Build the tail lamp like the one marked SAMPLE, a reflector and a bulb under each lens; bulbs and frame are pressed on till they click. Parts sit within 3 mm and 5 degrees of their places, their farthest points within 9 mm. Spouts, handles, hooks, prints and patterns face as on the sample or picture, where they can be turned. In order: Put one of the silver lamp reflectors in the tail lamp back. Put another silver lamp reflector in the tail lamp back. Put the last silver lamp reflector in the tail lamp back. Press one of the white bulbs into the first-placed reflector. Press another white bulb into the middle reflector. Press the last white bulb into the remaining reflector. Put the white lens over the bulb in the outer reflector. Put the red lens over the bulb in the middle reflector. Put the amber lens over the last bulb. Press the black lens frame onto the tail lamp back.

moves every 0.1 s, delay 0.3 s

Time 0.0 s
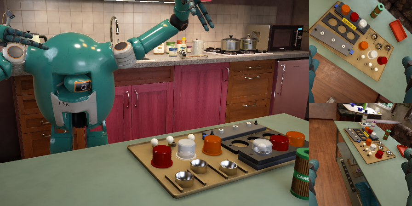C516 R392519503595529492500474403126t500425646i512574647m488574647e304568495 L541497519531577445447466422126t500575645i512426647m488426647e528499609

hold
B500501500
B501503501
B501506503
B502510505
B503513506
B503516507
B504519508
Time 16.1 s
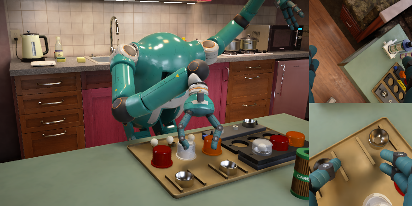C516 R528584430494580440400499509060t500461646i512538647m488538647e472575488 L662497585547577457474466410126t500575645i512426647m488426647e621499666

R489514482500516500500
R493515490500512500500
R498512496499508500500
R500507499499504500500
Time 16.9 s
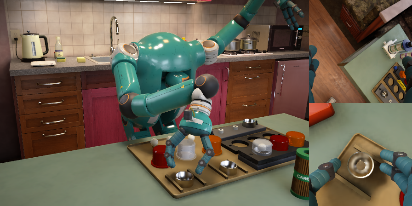C516 R518592416470579447413500549060t500461646i512538647m488538647e478572487 L662497585547577457474466410126t500575645i512426647m488426647e621499666

R501515500t500504500
R501514500t500503500i500497500m500497500
R500510500t500505500i500495500m500495500e503508504
R499504500t500505500i500495500m500495500e504507504
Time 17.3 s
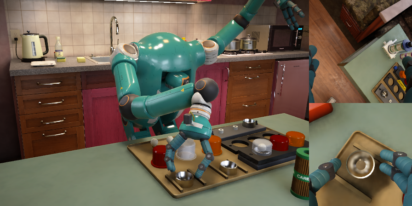C516 R518595416470579447413500549058t500462646i512537647m488537647e478573488 L662497585547577457474466410126t500575645i512426647m488426647e621499666

Rt500505500i500495500m500495500
Rt500505500i500495500m500495500
Rt500506500i500495500m500495500
Rt500501500i500499500m500499500
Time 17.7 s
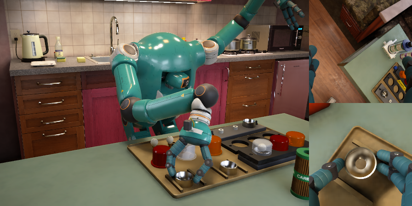C516 R518599416470579447413500549048t500467646i512532647m488532647e479576490 L662497585547577457474466410126t500575645i512426647m488426647e621499666

Rt500505498i500497499m500496499
Rt500509497i500494498m500493498
R500499500t500513497i500491498m500491498
R500493500t500512497
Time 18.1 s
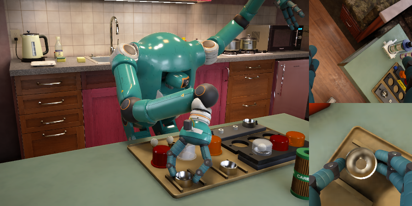C516 R518599416470579447413500548045t500468646i512530647m488531647e479576490 L662497585547577457474466410126t500575645i512426647m488426647e621499666

R501485501m500491498
R505474507500496500500
R509468515500491500500
R513473523500486500500
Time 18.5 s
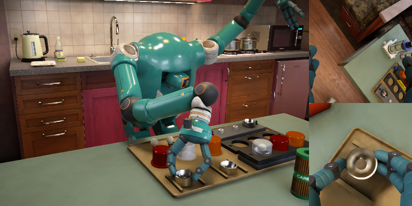C516 R518597416470579447413499548043t500470645i512529646m488530647e479576490 L662497585547577457474466410126t500575645i512426647m488426647e621499666

R516483528501483500500
R518491531501481500500e491508503
R519496531500481500500e491509503
R519500531500481500500
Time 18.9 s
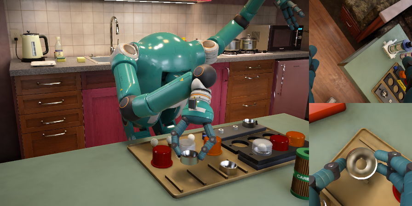C516 R523585423479579443406500534043t500470645i512529646m488530647e478574489 L662497585547577457474466410126t500575645i512426647m488426647e621499666

R519501531501481500500
R519500531501481500500
R519500531500481500500
R519500531500481500500
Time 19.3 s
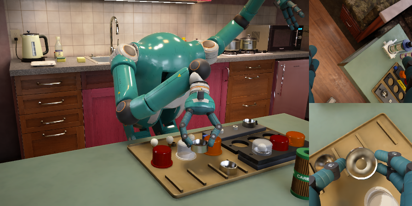C516 R531583437497579439400500505043t500470645i512529646m488530647e475579490 L662497585547577457474466410126t500575645i512426647m488426647e621499666

R519500531500481500500e498505503
R519500530500481500500e498504502
R519500530501480500500e500504503
R519500531501480500500e502505504
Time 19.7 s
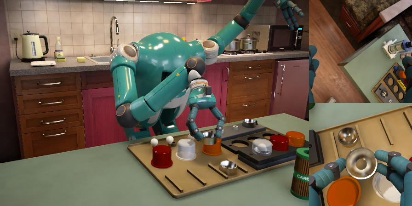C516 R540583450514579441403500477043t500470645i512529646m488530647e474583493 L662497585547577457474466410126t500575645i512426647m488426647e621499666

R519500530500481500500e503504504
R519500530500481500500e503504503
R519500530500481500500e500498498
R519500530501481500500e498493495
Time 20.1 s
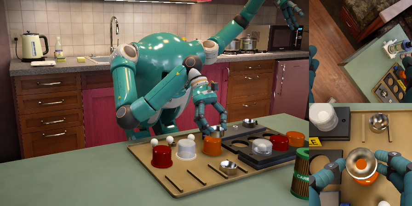C516 R549583464531580448414500449043t500470645i512529646m488530647e474585494 L662497585547577457474466410126t500575645i512426647m488426647e621499666

R519499530501480500500e501495497
R519499530500480500500e505499500
R519500529500481500500e508501502
R519500529500481500500e509501502
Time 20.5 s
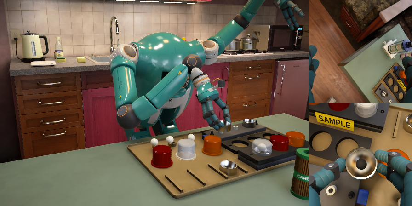C516 R558583477544580459432500427043t500470645i512529646m488530647e475584494 L662497585547577457474466410126t500575645i512426647m488426647e621499666

R519501529501481500500e509501502
R519502528501480500500
R518503527500480500500
R515506524500482499500
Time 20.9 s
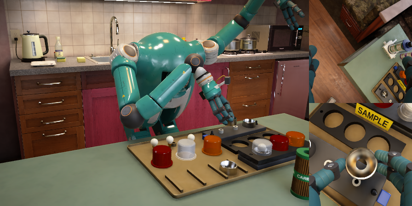C516 R568583492555580476460500409043t500470645i512529646m488530647e479584495 L662497585547577457474466410126t500575645i512426647m488426647e621499666

R512508518500484499500
R507509510500488500500
R503508504500492500500
R501505501
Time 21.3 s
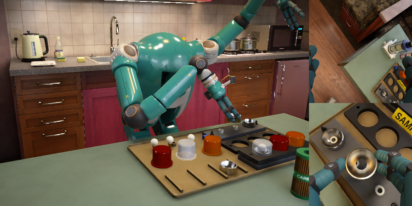C516 R574585502560580490483500401043t500470645i512529646m488530647e482585496 L662497585547577457474466410126t500575645i512426647m488426647e621499666

R500502500
hold
hold
R501504500
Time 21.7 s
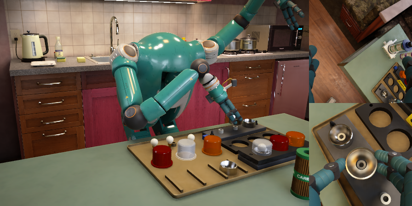C516 R575588504560580496493500400043t500470645i512529646m488530647e481586496 L662497585547577457474466410126t500575645i512426647m488426647e621499666

R501508500
R501511500
R500511500
R500510501
R500508500t500508499i500494499m500493499
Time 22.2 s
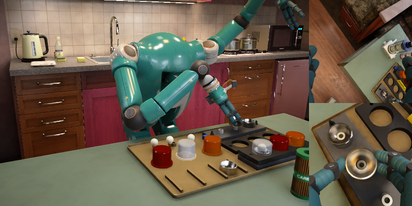C516 R576590504560580496493500400043t500470645i512529646m488530647e481587497 L662497585547577457474466410126t500575645i512426647m488426647e621499666

R500506500t500503500i500498500m500498500
Rt500499500i500501500m500501500
Rt500498500i500502500m500502500
Rt500497500i500503500m500503500
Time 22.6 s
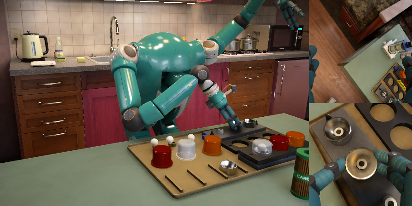C516 R576594504560580496493500400043t500470645i512529646m488530647e479589498 L662497585547577457474466410126t500575645i512426647m488426647e621499666

Rt500496500i500504500m500504500
Rt500493500i500507500m500506500
hold
R500499500i500504500m500503500
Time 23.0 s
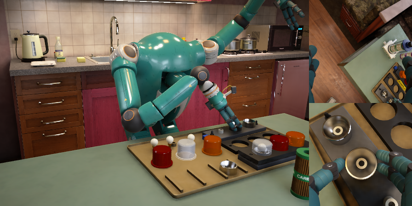C516 R576595504560580496493500400048t500467646i512532647m488533647e479589498 L662497585547577457474466410126t500575645i512426647m488426647e621499666

R500494499t500499500
R499487496500501501500
R495482486501504502500
R491482473502507504500
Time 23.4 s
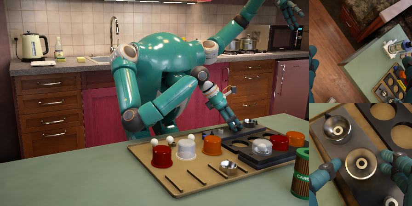C516 R576595504560580496493500400060t500461646i512538647m488538647e479589498 L662497585547577457474466410126t500575645i512426647m488426647e621499666

R487487461503510506500
R485494453504512508500
R484500451504513508500
R484502450503514508500
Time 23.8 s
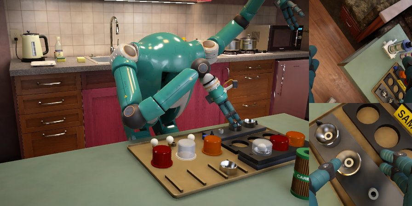C516 R572587493555583492483502401060t500461646i512538647m488538647e480583494 L662497585547577457474466410126t500575645i512426647m488426647e621499666

R484503450503514508500e496482489
R484502450503514508500
R484502450503514508500
R484502450503513508500
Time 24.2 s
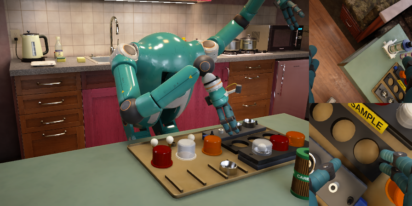C516 R565587474544589488466504406060t500461646i512538647m488538647e478578491 L662497585547577457474466410126t500575645i512426647m488426647e621499666

R484502449503513508500
R484503450503513508500
R486504453503513508500
R488505458502512507500
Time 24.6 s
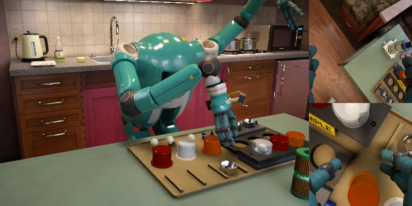C516 R557588450529595486445504417060t500461646i512538647m488538647e480567486 L662497585547577457474466410126t500575645i512426647m488426647e621499666

R491506471501509505500
R495506484501506504500
R498503493
hold
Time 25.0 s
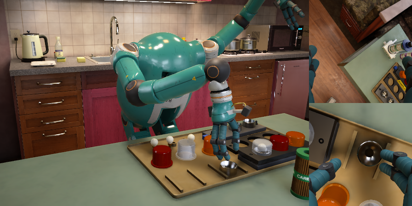C516 R551590433517598486432502426060t500461646i512538647m488538647e485559484 L662497585547577457474466410126t500575645i512426647m488426647e621499666

hold
hold
R500506500
R500512500t500503500i500497500m500497500
R501514501t500504500
